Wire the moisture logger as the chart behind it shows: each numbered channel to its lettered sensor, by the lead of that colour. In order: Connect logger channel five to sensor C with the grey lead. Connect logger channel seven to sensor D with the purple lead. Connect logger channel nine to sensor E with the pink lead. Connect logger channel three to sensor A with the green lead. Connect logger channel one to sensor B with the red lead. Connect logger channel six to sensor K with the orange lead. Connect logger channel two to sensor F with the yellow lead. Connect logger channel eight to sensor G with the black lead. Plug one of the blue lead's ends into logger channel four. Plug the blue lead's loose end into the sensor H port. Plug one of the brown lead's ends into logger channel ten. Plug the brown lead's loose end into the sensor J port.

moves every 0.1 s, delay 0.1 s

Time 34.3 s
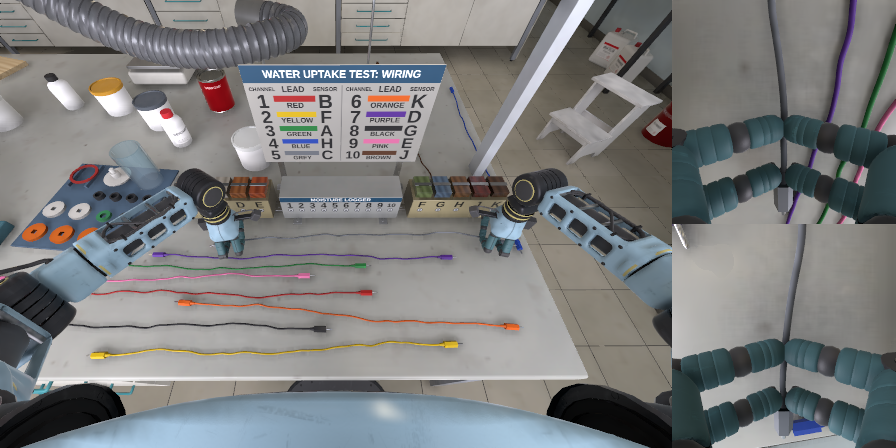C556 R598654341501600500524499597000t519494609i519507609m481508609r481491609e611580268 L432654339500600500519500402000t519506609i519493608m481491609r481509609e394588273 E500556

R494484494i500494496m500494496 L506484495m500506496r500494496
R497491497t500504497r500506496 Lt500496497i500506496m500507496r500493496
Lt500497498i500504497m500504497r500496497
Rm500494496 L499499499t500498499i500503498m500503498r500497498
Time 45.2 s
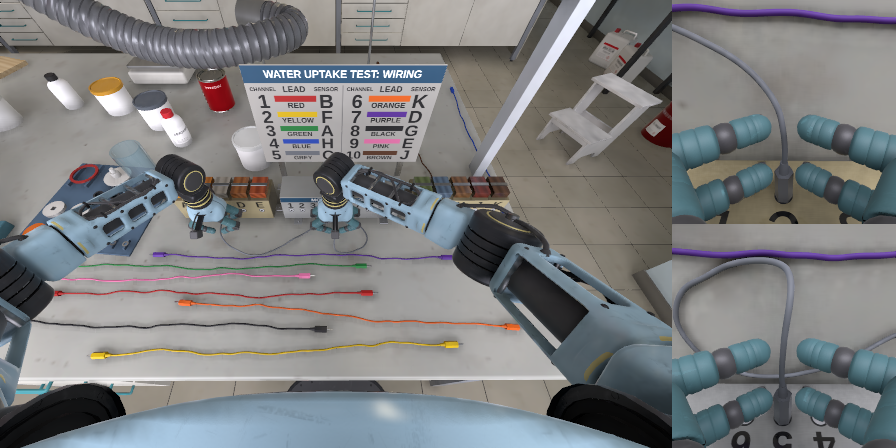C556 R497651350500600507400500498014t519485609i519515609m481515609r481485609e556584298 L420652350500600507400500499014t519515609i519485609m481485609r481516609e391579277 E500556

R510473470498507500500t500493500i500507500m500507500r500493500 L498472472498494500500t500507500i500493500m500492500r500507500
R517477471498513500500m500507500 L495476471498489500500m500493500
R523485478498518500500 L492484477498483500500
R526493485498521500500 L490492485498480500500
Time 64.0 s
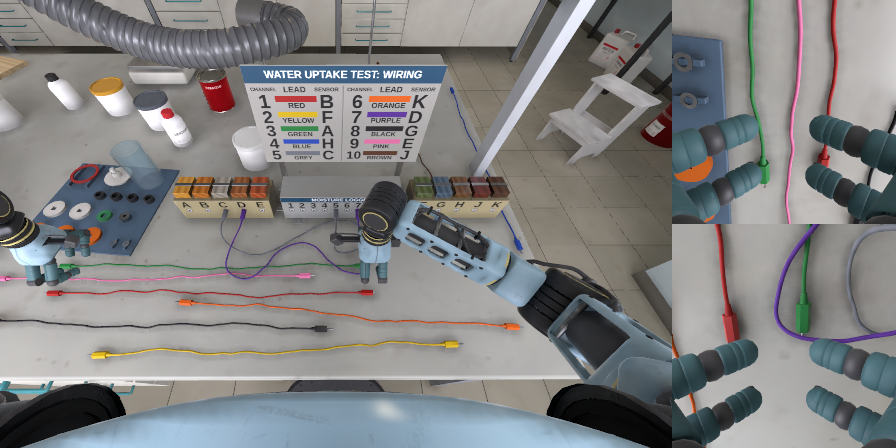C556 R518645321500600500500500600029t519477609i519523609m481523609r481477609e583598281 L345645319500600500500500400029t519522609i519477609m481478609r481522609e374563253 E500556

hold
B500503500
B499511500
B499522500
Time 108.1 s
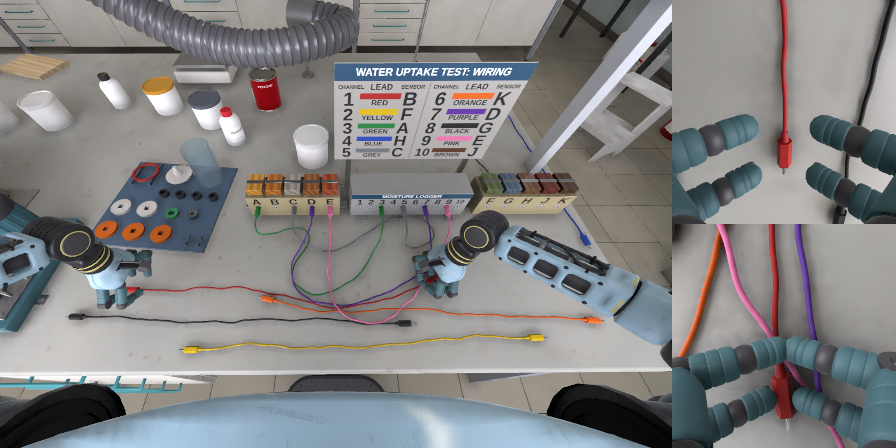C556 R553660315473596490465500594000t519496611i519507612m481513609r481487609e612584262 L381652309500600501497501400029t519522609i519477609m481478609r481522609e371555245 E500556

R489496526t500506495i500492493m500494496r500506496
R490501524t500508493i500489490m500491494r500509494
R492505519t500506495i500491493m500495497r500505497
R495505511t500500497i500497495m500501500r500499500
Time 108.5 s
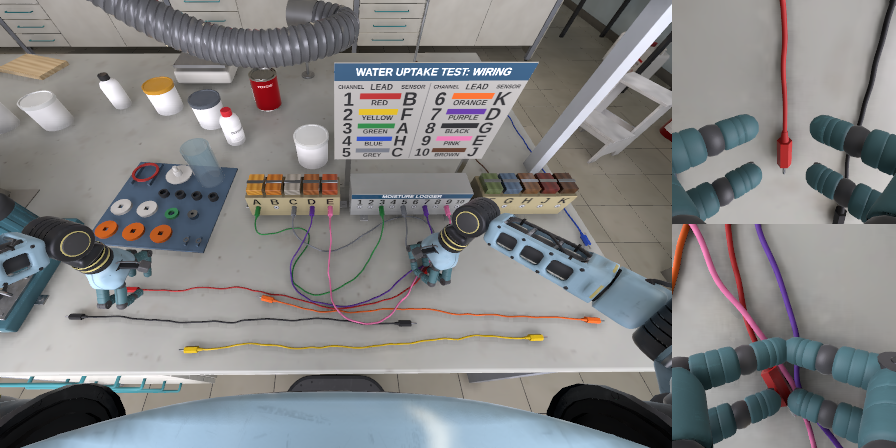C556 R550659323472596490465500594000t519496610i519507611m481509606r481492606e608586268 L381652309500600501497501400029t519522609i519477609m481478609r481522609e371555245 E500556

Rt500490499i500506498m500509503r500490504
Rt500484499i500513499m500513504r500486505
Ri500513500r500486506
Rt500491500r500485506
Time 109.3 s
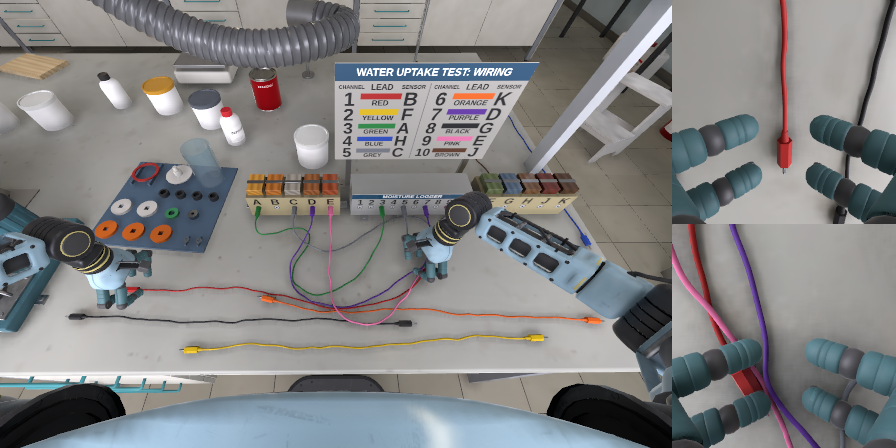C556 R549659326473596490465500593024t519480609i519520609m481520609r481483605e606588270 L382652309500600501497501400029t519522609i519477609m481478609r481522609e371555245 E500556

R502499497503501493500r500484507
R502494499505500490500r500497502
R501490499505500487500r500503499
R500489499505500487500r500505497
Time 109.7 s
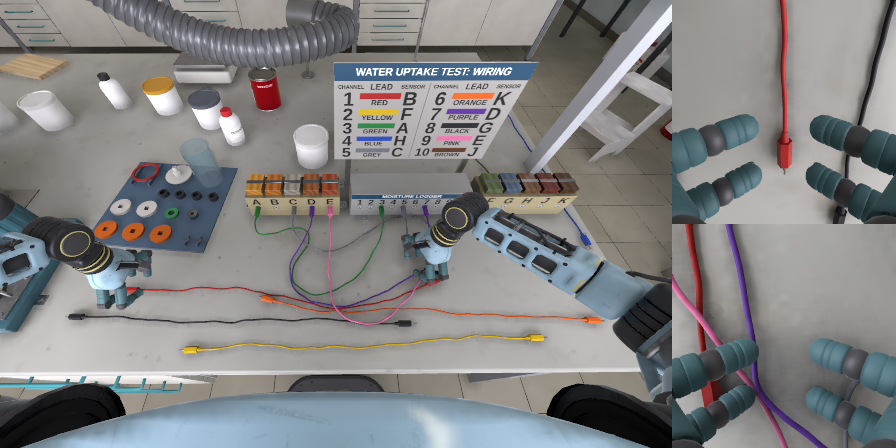C556 R549659326479597492465500594028t519478609i519523609m481523609r481472612e605587270 L381652309500600501497501400029t519522609i519477609m481478609r481522609e371555245 E500556

R498488499505500487500
R495488497505500488500
R493487496504500489500 L501499499
R491488495503500492500
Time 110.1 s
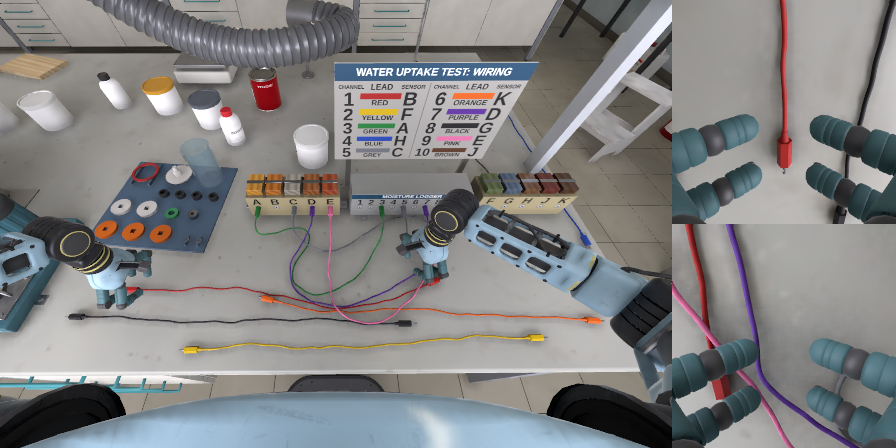C556 R549655326495600499465499594029t519478609i519523609m481523609r481477609e604587273 L381652309500600501497501400029t519522609i519477609m481478609r481522609e371555245 E500556

R491490495
R492492496e497498506
R494494497
hold
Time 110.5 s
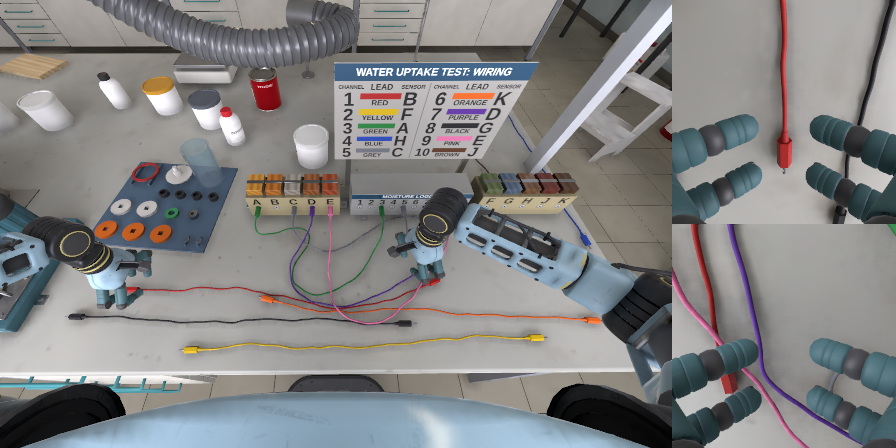C556 R546652325500600501465499594029t519478609i519523609m481523609r481477609e603587274 L382652309500600501497501400029t519522609i519477609m481478609r481522609e371555245 E500556

R499498498
hold
hold
hold
R505500492500499500500 L501499499499500500500
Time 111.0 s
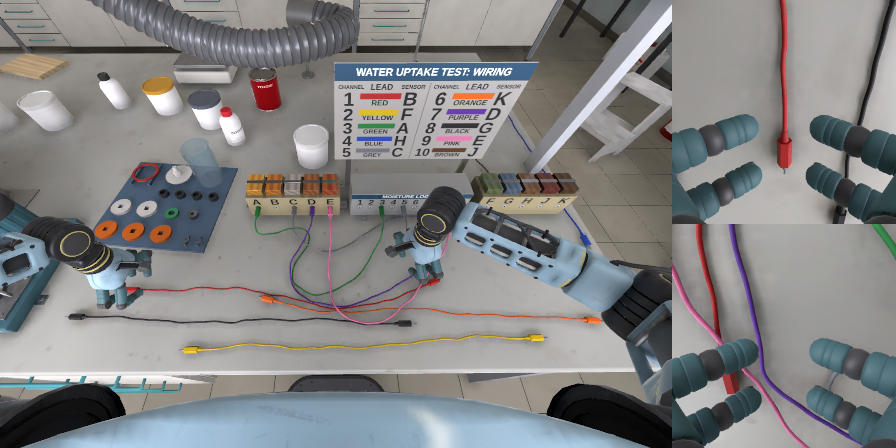C556 R545652324500600501465500594029t519478609i519523609m481523609r481477609e603587275 L382652309500600501497501400029t519522609i519477609m481478609r481522609e371555245 E500556

R510500485500498500500
R516500476500497500500
R520500471500496500500
R519500471
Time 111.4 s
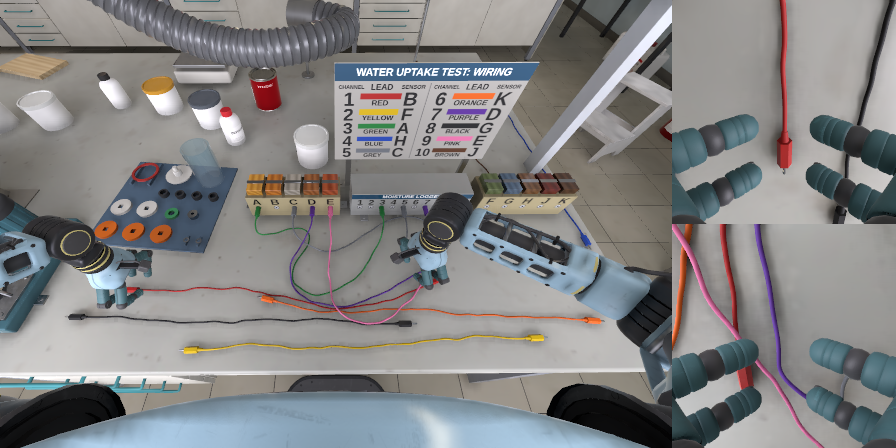C556 R548652319500600501463499593029t519478609i519523609m481523609r481477609e606585272 L382652309500600500497500400029t519522609i519477609m481478609r481522609e371556245 E500556

R516500476499497500500 L501499498
R510500485
hold
hold
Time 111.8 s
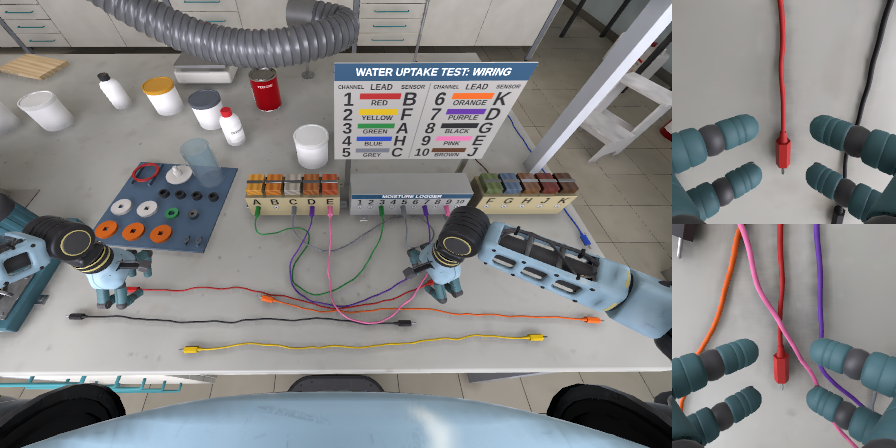C556 R553652313500600500460500592029t519478609i519523609m481523609r481477609e612582266 L382652309500600500497500400029t519522609i519477609m481478609r481522609e371556245 E500556

R501500498
hold
hold
hold
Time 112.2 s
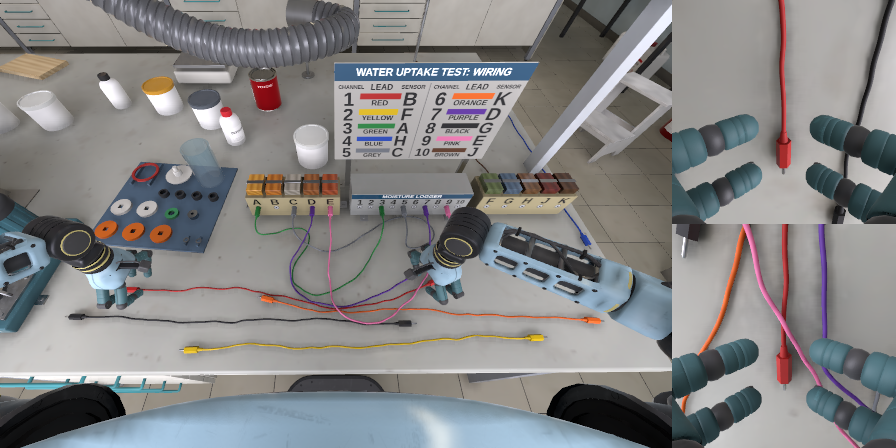C556 R553652312500600500460500592029t519478609i519523609m481523609r481477609e612582266 L382652309500600500497500400029t519522609i519477609m481478609r481522609e371556245 E500556

R503503500499500505500t500504500i500496500m500496500r500505500
R504506501497500509500t500502499i500497499m500497499r500503499
R506508501495500512500t500503500i500496500m500496500r500504500
R506508501495500513500t500502499i500497499m500497499r500503499
R505508501495500513500t500500501i500500501m500500501r500500501
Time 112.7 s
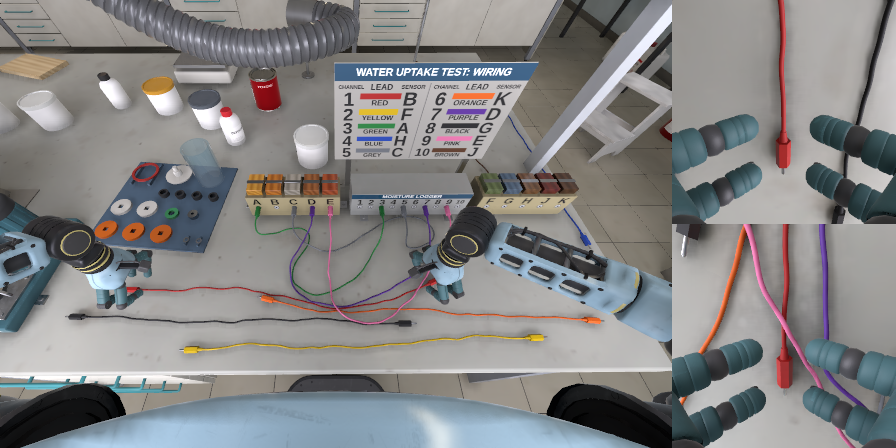C556 R554653313493600497460500592023t519480609i519520609m481520609r481480609e613581264 L382652309500600500497500400029t519522609i519477609m481478609r481522609e371556245 E500556

R504508501495500513500t500502499i500497499m500497499r500503499
R503508500495500512500t500500501i500500501m500500501r500500501
R502508499495500511500
R501508499497500508500m500501500
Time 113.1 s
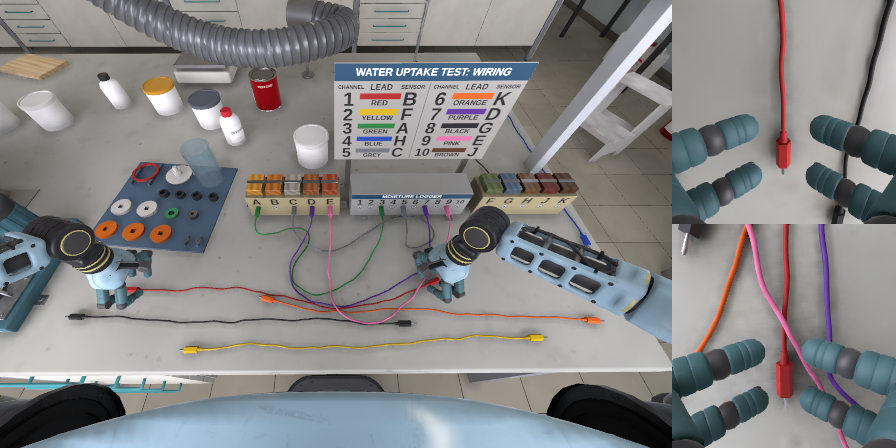C556 R554656313479597491460500592020t519482609i519518609m481518609r481482609e614580263 L382652309500600500497500400029t519522609i519477609m481478609r481522609e371556245 E500556

R501507499
R501507499
R500507499
R500507499
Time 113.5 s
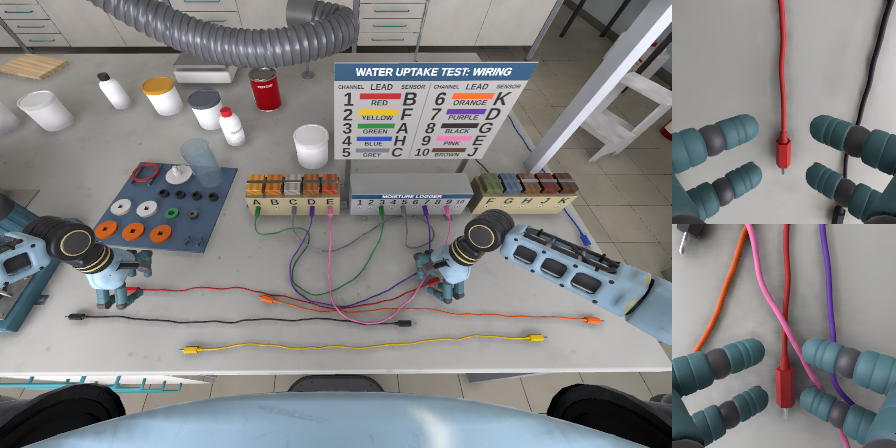C556 R555658313473596488460500592021t519481610i519518609m481519609r481482609e614581262 L382652309500600500497500400029t519522609i519477609m481478609r481522609e371556245 E500556

R500507499
hold
hold
hold
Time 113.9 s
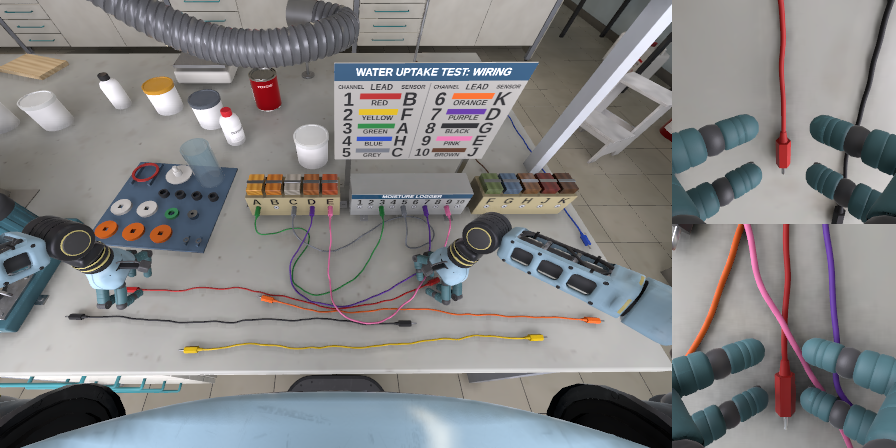C556 R554661313473595488460500592021t519481610i519518610m481519609r481482609e614582262 L382652309500600500497500400029t519522609i519477609m481478609r481522609e371556245 E500556

Rt500506499i500495499m500495500r500505499
hold
Ri500495500r500505500
Rt500505500i500495500m500495500r500505500
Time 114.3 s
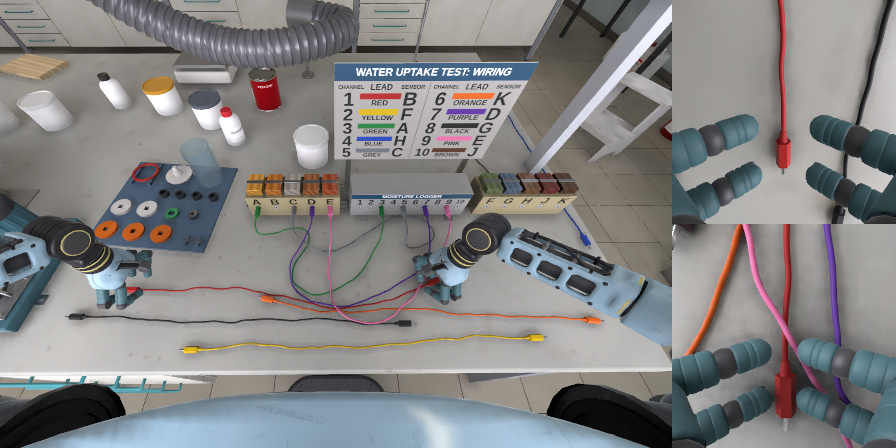C556 R554661313473596489460500592011t519487609i519514609m481515609r481486609e613582262 L382652309500600500497500400029t519522609i519477609m481478609r481522609e371556245 E500556

Rt500505500i500495500m500495500r500505500
Ri500495500m500495500r500505500
Rt500505500i500495500m500501500r500499500
Rt500505500i500495500r500499499
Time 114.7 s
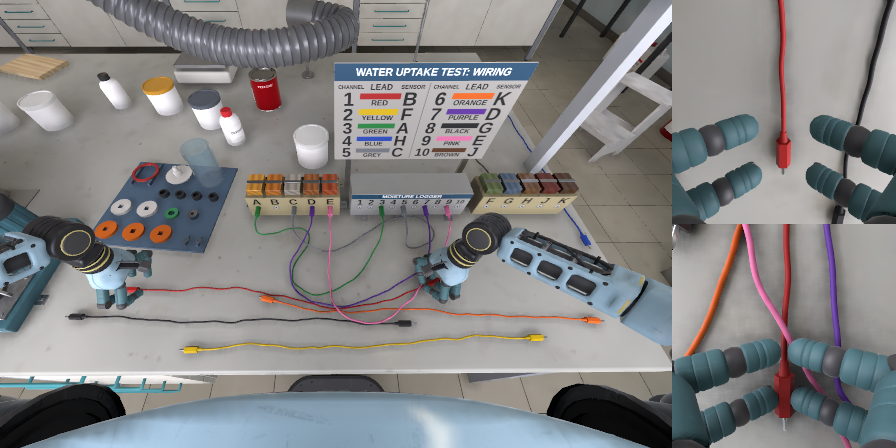C556 R555661313473596489460500592002t519491609i519510609m481512610r481488610e614582262 L382652309500600500497500400029t519522609i519477609m481478609r481522609e371556245 E500556

Rt500505500i500495500r500499499
R501499499t500505500i500495500
R502498499t500505500i500494500 L501499499
R507496498t500505499i500494499 L504499499
R512495497500501500500t500502498i500497497m500499499r500501499 L507499499
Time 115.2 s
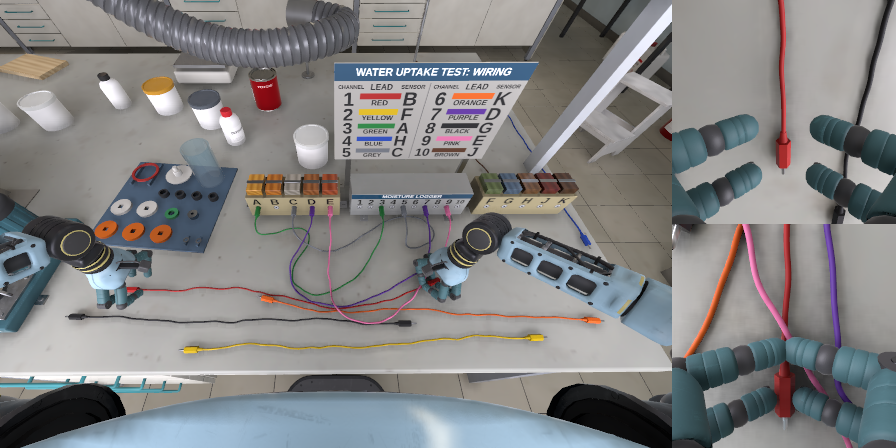C556 R555661313473596489460500592000t519495611i519507611m481513609r481487609e614582262 L382652309500600500497500400029t519522609i519477609m481478609r481522609e371556245 E500556

R517496496500504500500t500504496i500494494m500496498r500504498 L511499499
R520498496500507500500t500506494i500491492m500493496r500507496 L514499498
R521499496500510500500t500507494i500489491m500491495r500508495 L517499498
R521499497500512500500t500504496i500491494m500495498r500504498 L519499498
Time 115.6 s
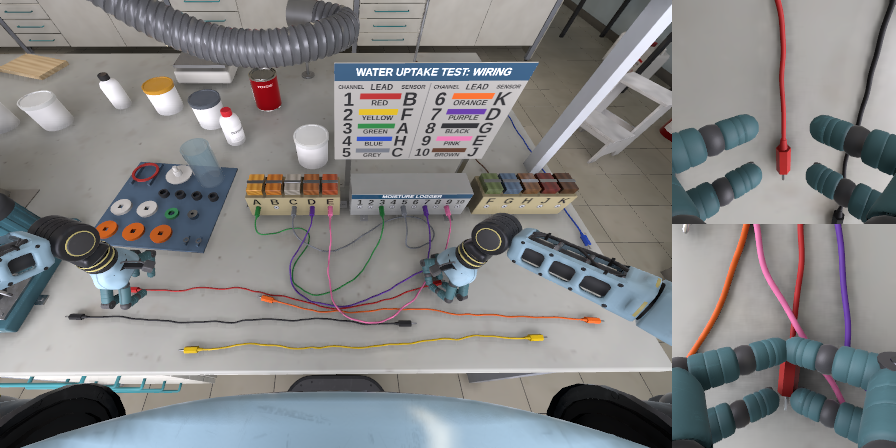C556 R560659312472596490464500593000t519496610i519507611m481509607r481491607e617578259 L385652309500600500497500400029t519522609i519477609m481478609r481522609e371556245 E500556

R520499497500512500500t500501498i500496497m500502502r500498502 L522499499
R520499497500513500500t500500498 L523499499
R520500497500513500500i500497497 L522499499
R520500497500513500500 L520500498
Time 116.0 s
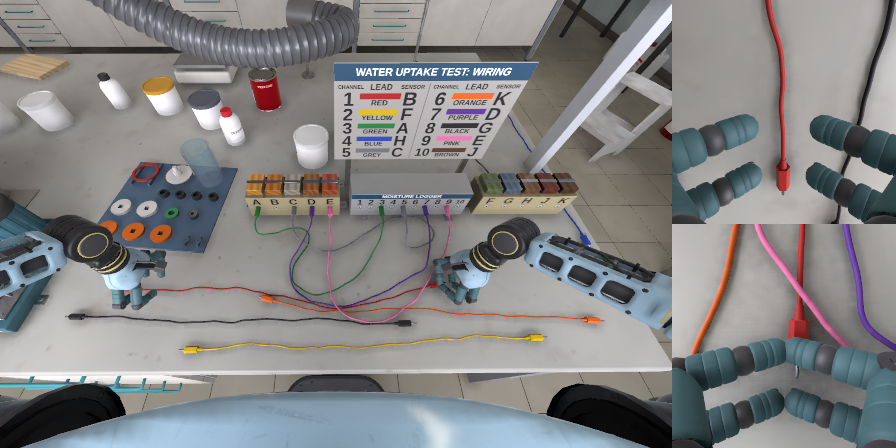C556 R565659312471596493475500597000t519495609i519507610m481509607r481492607e619575256 L391652309500600500497500400029t519522609i519477609m481478609r481522609e371557246 E500556

R520500497500513500500t500501499 L518500498
R520500496500512500500t500501499 L515500498
R518502497500510500500 L512499499
R516503497500507500500t500500499i500498498 L510499499
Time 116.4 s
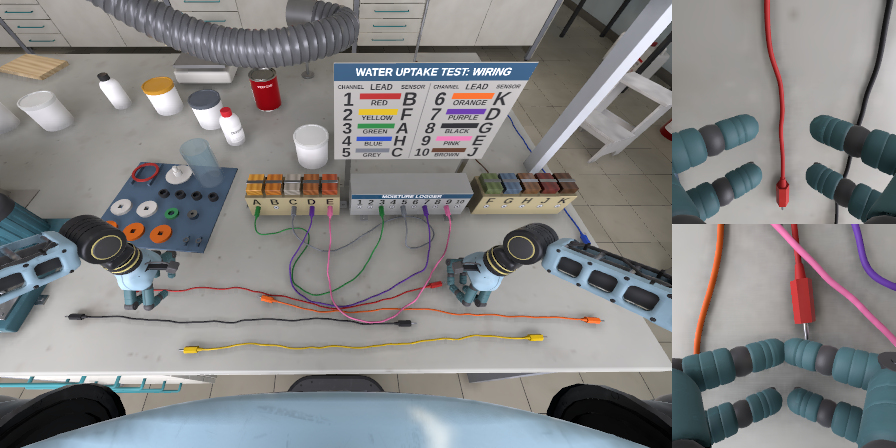C556 R572659311471596497490500599000t519494609i519506610m481510608r481491608e621571253 L396652309500600500497500400029t519522609i519477609m481478609r481522609e372559247 E500556

R511503497t500496500i500503499m500503501r500497501
R506502498t500488500i500511500m500507501r500492501
Rt500484500i500516500m500510501r500489501
Ri500514500m500509501
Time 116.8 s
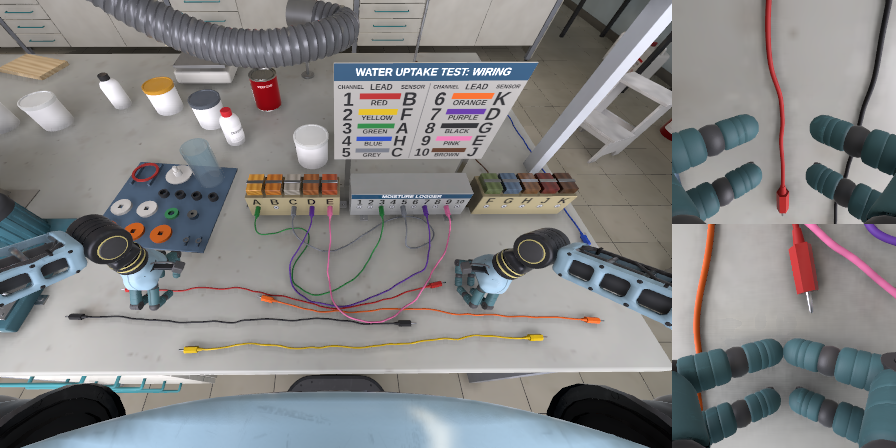C556 R576660311470595499496500600008t519487609i519511609m481513609r481487609e622570252 L399651309500600500497500400029t519522609i519477609m481478609r481522609e372560247 E500556

Rt500493500m500506500
Rt500498500i500503500r500497500
hold
Rt500499500i500501500m500502500r500498500
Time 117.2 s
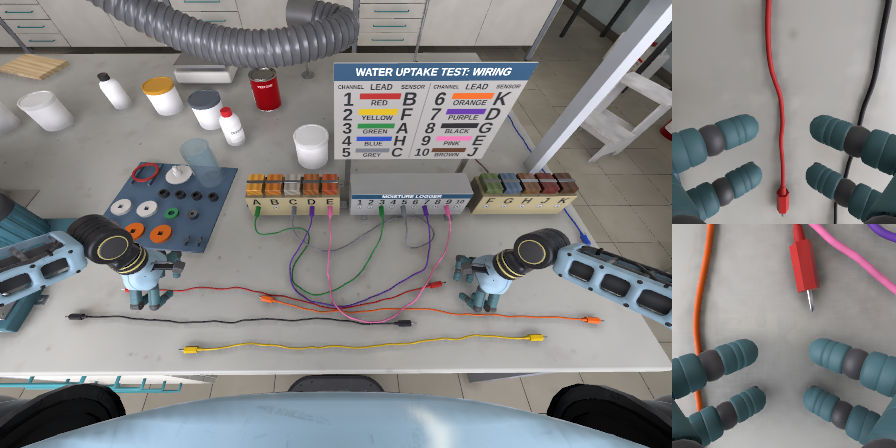C556 R576661310470596499496500600028t519477609i519522609m481521609r481479609e622570252 L399652309500600500497500400029t519522609i519477609m481478609r481522609e372560247 E500556

R500497500501500496500r500498500
R500495499501500491500
R501492499501500488500t500501500
R500491499500500486500t500501500
R499489499500500486500i500499500
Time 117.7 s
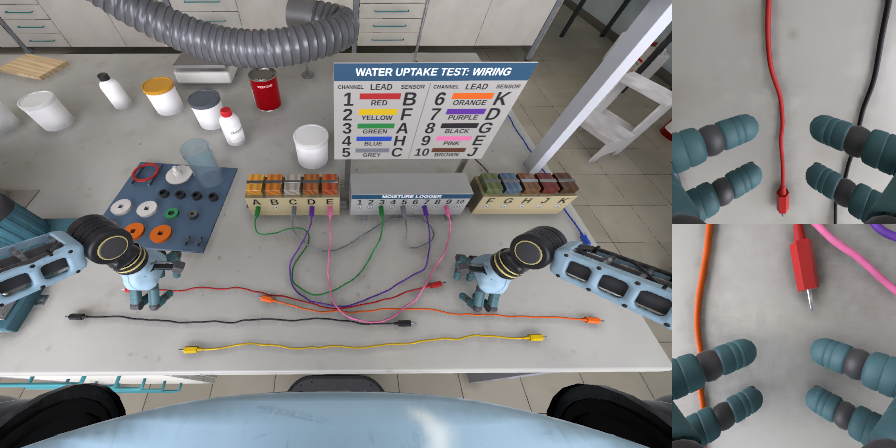C556 R576659311477597499496500600030t519477609i519523609m481522609r481478609e622569252 L399651309500600500497500400029t519522609i519477609m481478609r481522609e372560247 E500556

R498488499500500486500
R495487499501500486500
R492487499501500488500
R489488499501500492500
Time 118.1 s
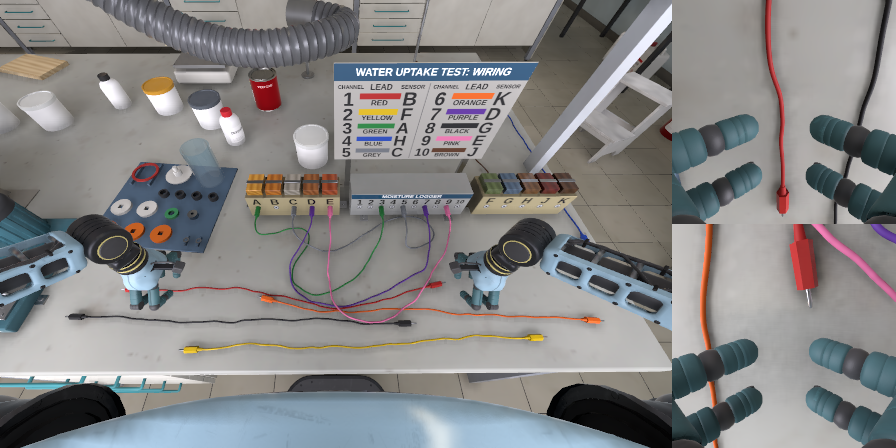C556 R576656310492600499496500600028t519477609i519522609m481522609r481478609e621570254 L399652309500600500497500400029t519522609i519477609m481478609r481522609e372560247 E500556

R489490499
R491492499500501498500
R493494499
R496496499
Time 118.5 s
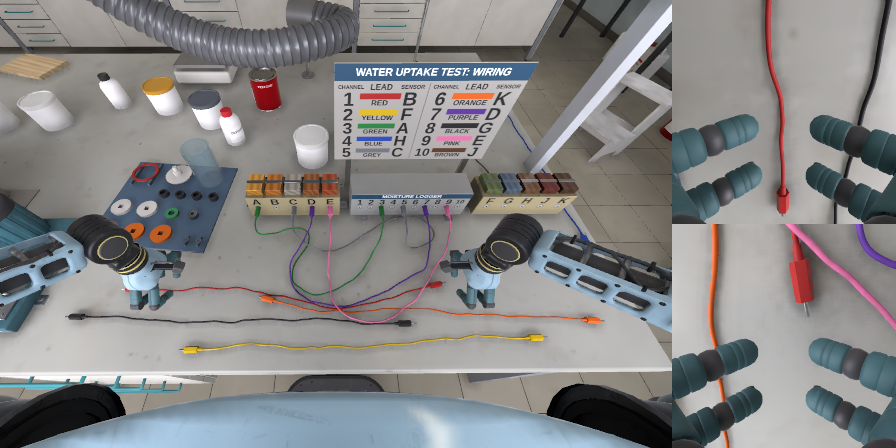C556 R573653310499600500496500600028t519477609i519522609m481522609r481478609e620572255 L399652309500600500497500400029t519522609i519477609m481478609r481522609e372560247 E500556

hold
hold
hold
R492499499500498500500 L494500499
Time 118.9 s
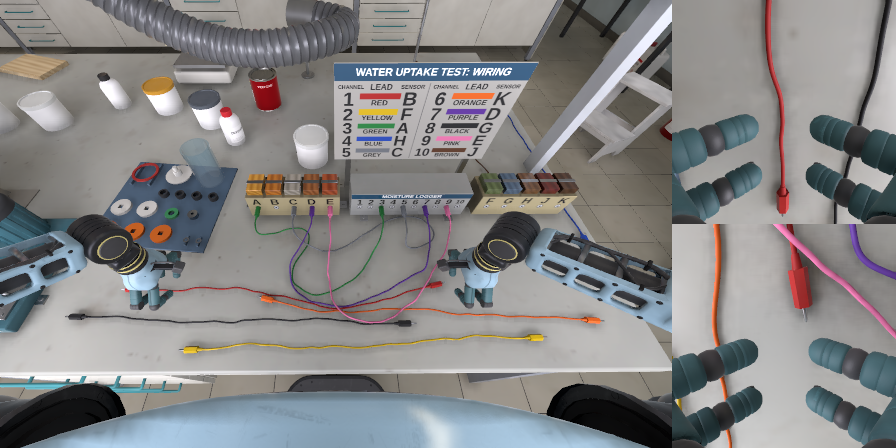C556 R572652310500600500496500600028t519477609i519522609m481522609r481478609e620573256 L399652309500600500497500400029t519522609i519477609m481478609r481522609e372560247 E500556

R484499500500495500500 L486500499
R472500500500492500500 L476500500
R463500500500490500500e486519518 L469500501
R458500500500489500500 L466500501
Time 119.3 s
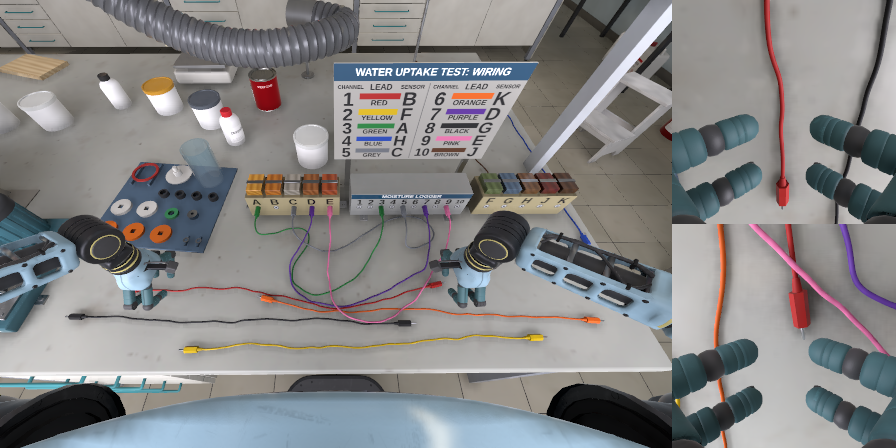C556 R564652311500600500489500599028t519477609i519522609m481522609r481478609e617577259 L393652309500600500497500400029t519522609i519477609m481478609r481522609e371558246 E500556

R458499500501489500500 L466500500
R465499500501490500500 L471499500
R473499500500492500500 L478499499
R484499499500495500500 L487499499501500500500
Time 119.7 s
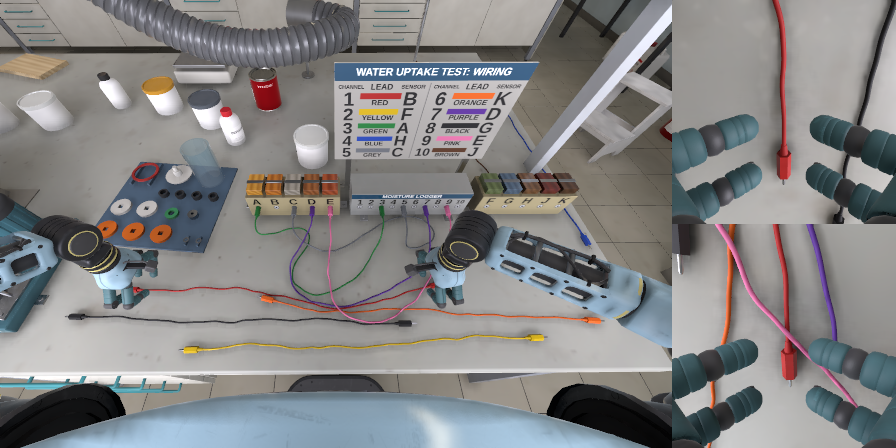C556 R554651311500600500479500598028t519477609i519522609m481522609r481478609e613581263 L384652309500600500497500400029t519522609i519477609m481478609r481522609e371556245 E500556

L494499499
hold
hold
hold
R509503501t500504500i500496500m500496500r500504500
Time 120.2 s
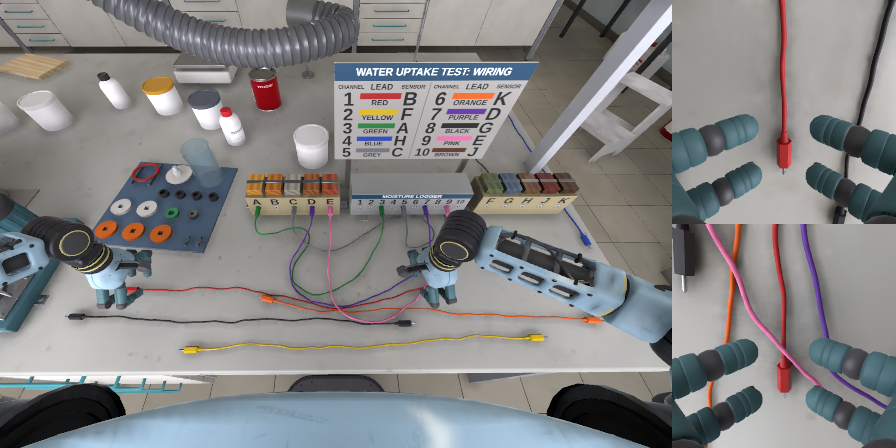C556 R550651311500600500476500597028t519477609i519522609m481522609r481478609e611583266 L381652309500600500497500400029t519522609i519477609m481478609r481522609e371555245 E500556

R516506503t500502500i500497499m500497499r500503499
R524508505t500503500i500497500m500497500r500504500
R527509505t500502499i500497498m500497498r500503498
R529510506t500500501i500499500m500500501r500500501
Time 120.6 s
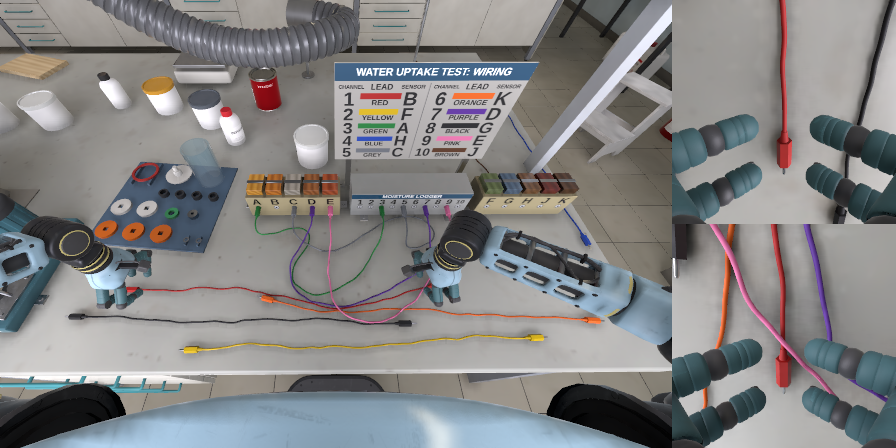C556 R554653312500600500476500597023t519480609i519520609m481520609r481480609e612582264 L382652309500600500497500400029t519522609i519477609m481478609r481522609e371555245 E500556

R528511505t500502499i500496499m500497499r500503499
R524513505t500500501i500500501m500500501r500500501
R519516503t500501500
R512517502
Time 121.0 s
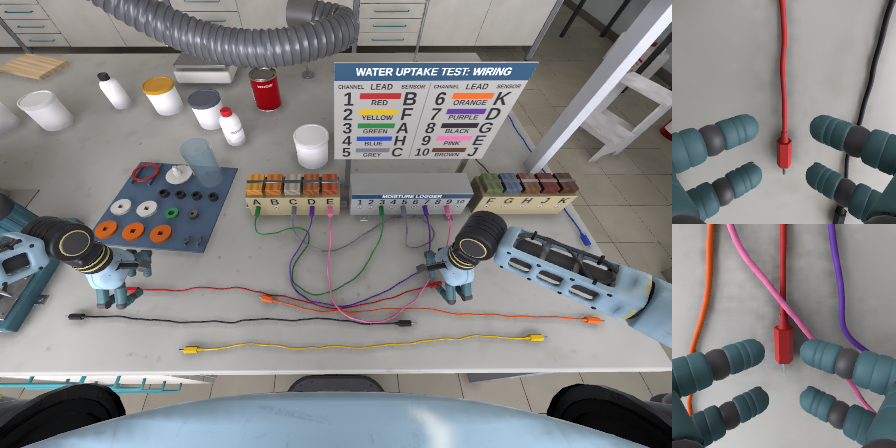C556 R563656314500600500476500597019t519482609i519517608m481518608r481482608e615580262 L381652309500600500497500400029t519522609i519477609m481478609r481522609e371555245 E500556

R506517500
R502514499
R501512499
hold
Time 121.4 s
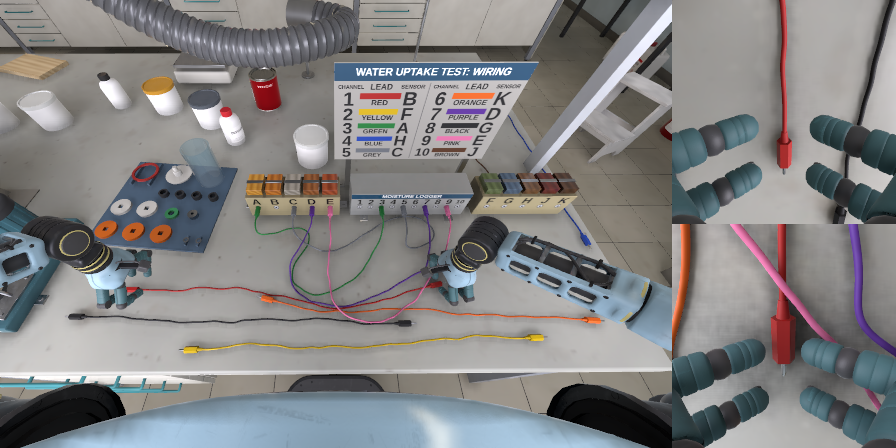C556 R566662314500600500476500597020t519482609i519518609m481518609r481482609e614581261 L381652309500600500497500400029t519522609i519477609m481478609r481522609e371555245 E500556

hold
Rt500505500i500495500m500495500r500505500
hold
hold
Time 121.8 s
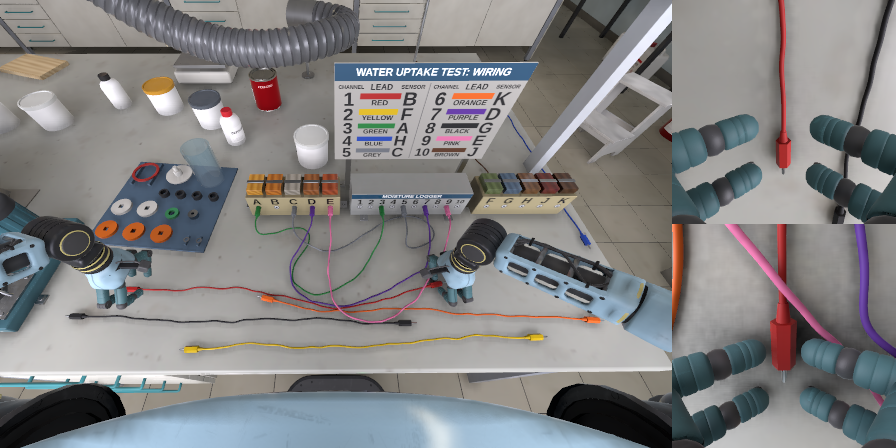C556 R566663315500600500476500597018t519483608i519517609m481518609r481483609e614582262 L382652309500600500497500400029t519522609i519477609m481478609r481522609e371555246 E500556

R501503499t500504501i500496501m500496501r500504501
Rt500499501i500501501m500496501r500504501
Rm500496501r500504501
Rm500495500r500505500
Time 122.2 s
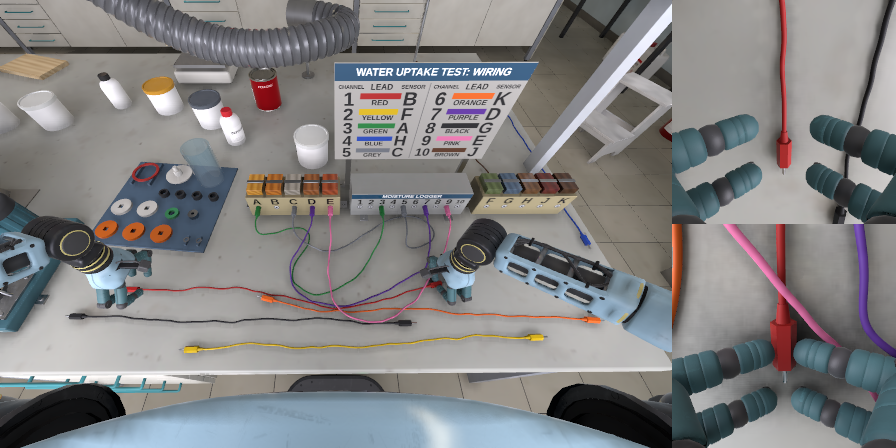C556 R566663315500600500476500597010t519487608i519513609m481511609r481489609e614582262 L382652309500600500497500400029t519522609i519477609m481478609r481522609e371556246 E500556

Rm500495501r500504501
Rm500496501r500504501
Rm500496501r500504501
Rm500495501r500504501
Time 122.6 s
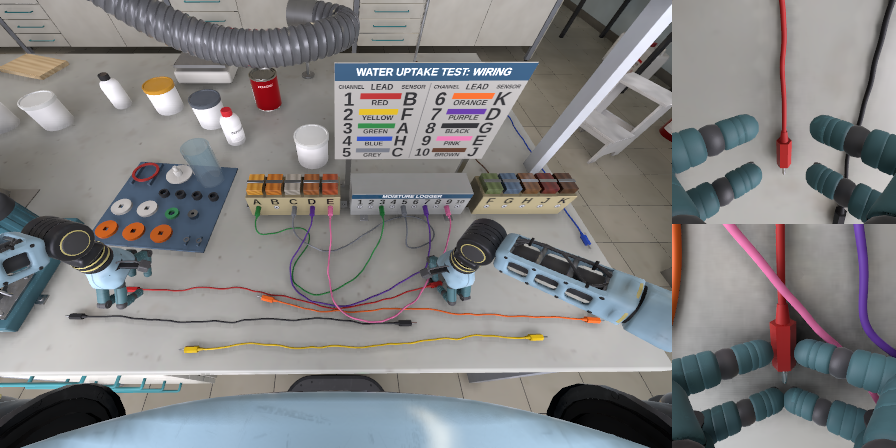C556 R566663315500600500476500597011t519486608i519514608m481506609r481494609e614582262 L382652309500600500497500400029t519522609i519477609m481478609r481522609e371556245 E500556

Rm500495500r500505500
Rm500495500
Rm500495499r500505499
Rr500506499
Ri500499500m500499499r500501499
Rt500502499i500496498m500496497r500504497
Rt500504497i500493496m500493494r500507494
Rt500505497i500492495m500491494r500509494
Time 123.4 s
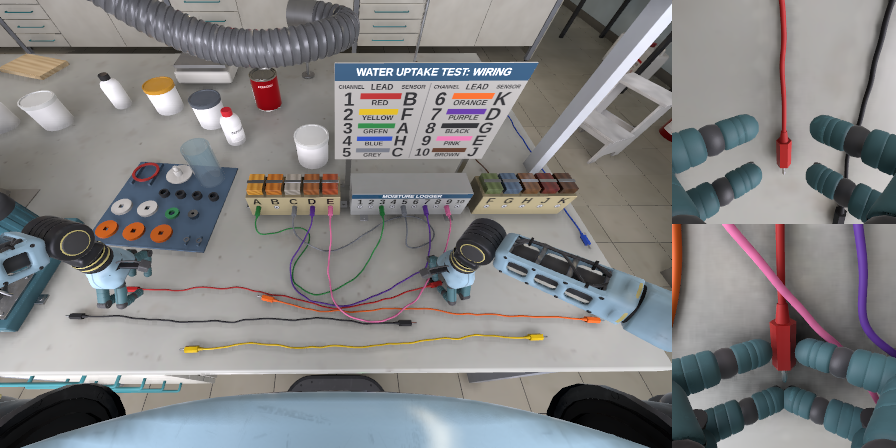C555 R566663315501600501476500597011t519486609i519514609m481506609r481494609e614582262 L382652310500600500497500400029t519522609i519477609m481478609r481522609e371556246 E500556

Rt500502499i500496498m500494497r500506497
R501501498i500498499m500495498r500504498
R501500498
hold
R501500499
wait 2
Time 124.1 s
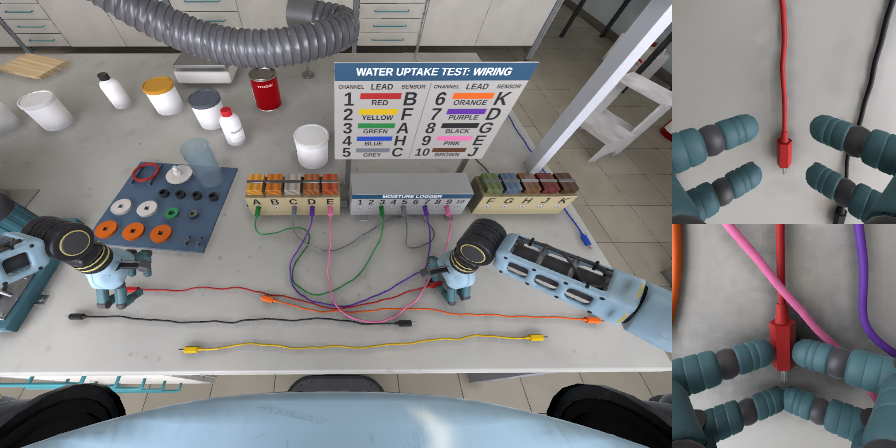C556 R566663315500600500476500597009t519487608i519512608m481505609r481494609e614582261 L382652309500600500497500400029t519522609i519477609m481478609r481522609e371555245 E500556

R505498498 L505499499
R509497497 L509499499499500500500
R515496497500502501500r500505497 L514499499
R519497496500503501500 L518499498
R523498496500505500500 L522500498
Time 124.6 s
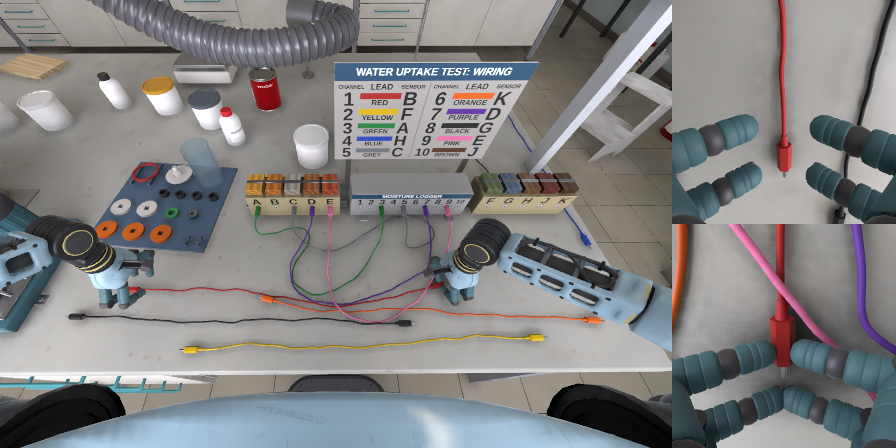C556 R568662314500600500477500597007t519488607i519511607m481505610r481494609e615580260 L383652309500600500497500400029t519522609i519477609m481478609r481522609e371556245 E500556

R526499495500506500500 L524500498
R528499495500507500500r500506496 L526499498
R529500495500508500500t500501500m500494496 L525499498
R529500496500508500500i500498500r500507496 L523499498
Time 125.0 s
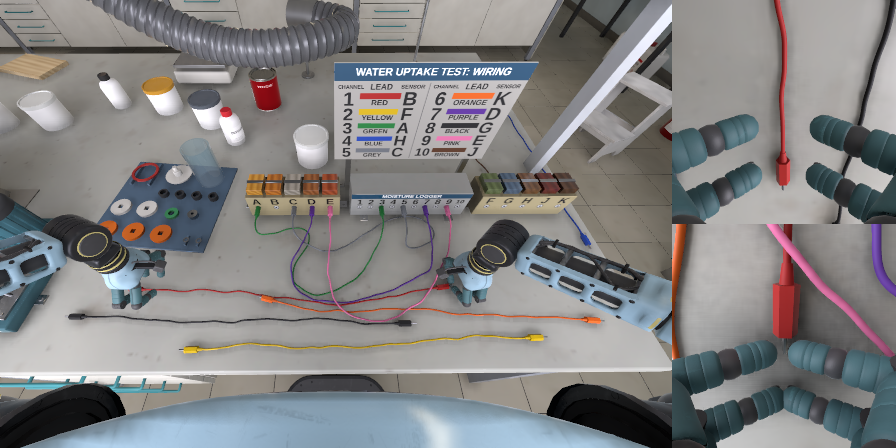C556 R576662313500600500484500599005t519489607i519510607m481505610r481494610e619575256 L392652309500600499497499400029t519522609i519477609m481478609r481522609e371558246 E500556

R528500496500507500500t500503502i500497502m500499499r500502499 L519499499
R520500497500505500500t500503502 L513500499
Rt500503501i500497502r500502499 L507500499
Rt500505500i500496501m500498499
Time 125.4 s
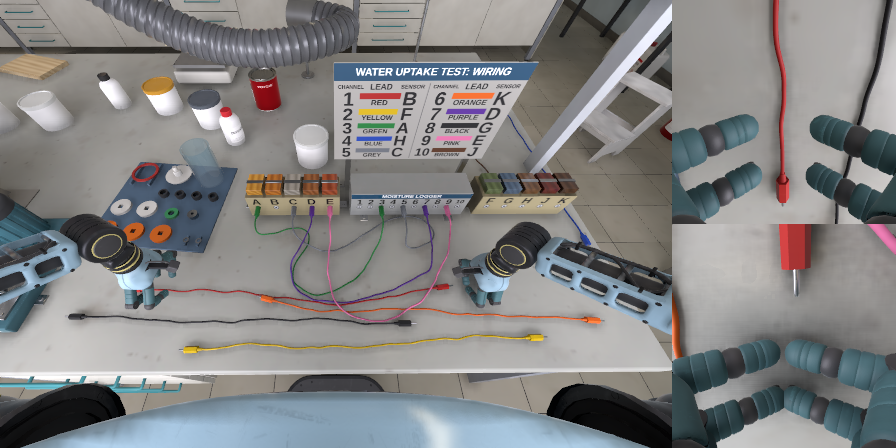C556 R584662312500600500491500600000t519491609i519508608m481506610r481494610e620572254 L397651309500600499497499400029t519522609i519477609m481478609r481522609e372560247 E500556

Rt500501499i500499499m500496497r500503497
R500499499t500503498i500496497m500493495r500507495
R500493499t500501499i500497498m500494497r500506497 L498500499
R500485499i500498499m500496498r500504498 L495499499
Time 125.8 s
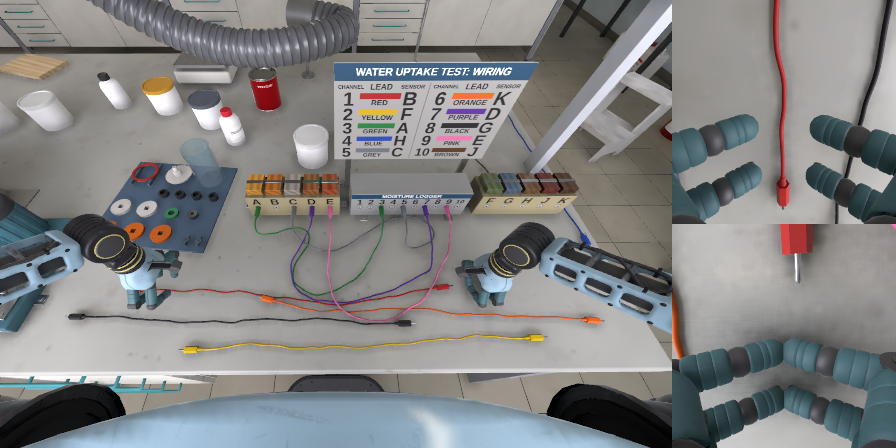C556 R585662312500600500491500600000t519493608i519506608m481506610r481494609e621572254 L398652309500600499497499400029t519522609i519477609m481478609r481522609e372560247 E500556

R495474499m500497498 L492499499
R488465498500499500500m500497497r500503497 L489499499
R474465498500498500500t500499500i500501499m500500498r500500498 L487500499
R460471497500497499500t500492500i500508500m500509499r500491499 L484500500
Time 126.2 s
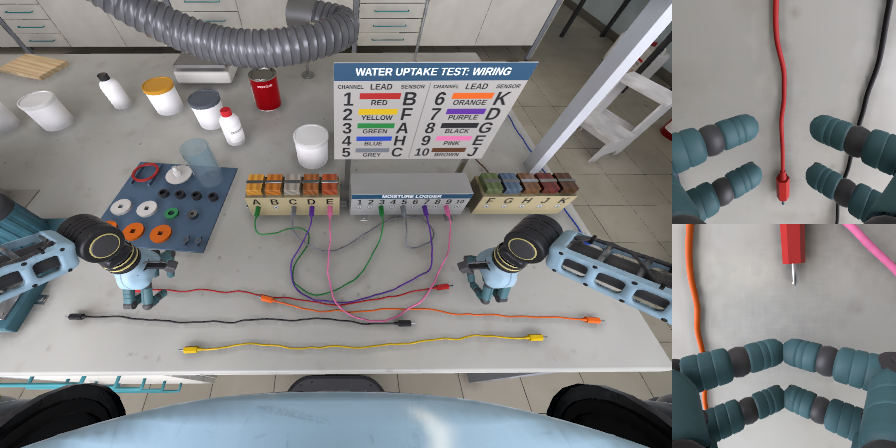C556 R583654312500600500491500600000t519493609i519506609m481506610r481494610e622569253 L395651309500600499497499400029t519522609i519477609m481478609r481522609e371559247 E500556

R449479497500496500500t500487500i500514500m500516499r500484499 L483500500
R443484497500495500500t500486501i500515501m500517500r500483500 L483500500
R445493497t500491500m500512500r500488500 L485500500
R451502497500496500500m500505500r500494500 L487500499
